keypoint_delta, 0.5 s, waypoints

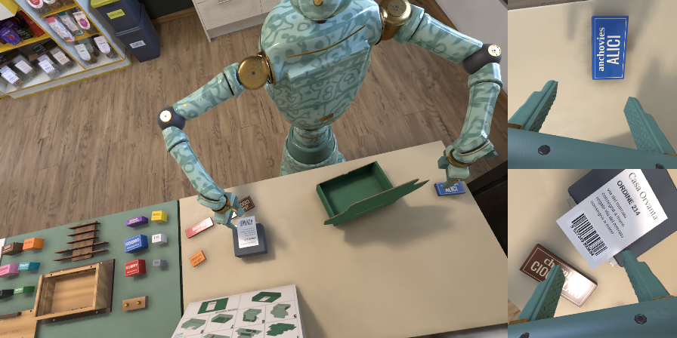R -249 953 220, 17 97 -15, -25 -11 -96, 67. L 526 971 350, 7 100 -6, -18 -4 -98, 78. Base. Camera 1061, -17 90 40, 98 19 0

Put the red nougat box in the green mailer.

R322522450419500530517514533 L517511467505507515458497518 B500500500
